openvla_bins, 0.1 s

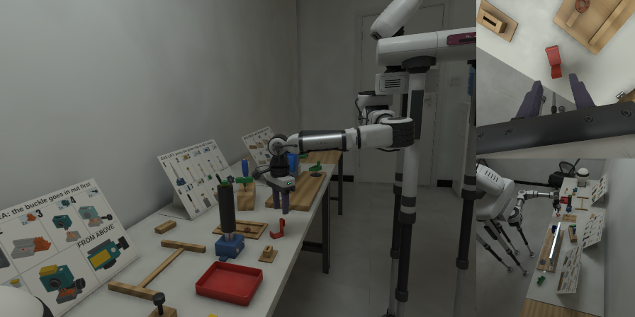R 149 172 1038, 7 97 24, -42 -19 89, 44. Base. Camera 517, -7 -97 -23

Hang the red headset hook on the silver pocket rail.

128 136 130 128 127 128 101 128 128 128
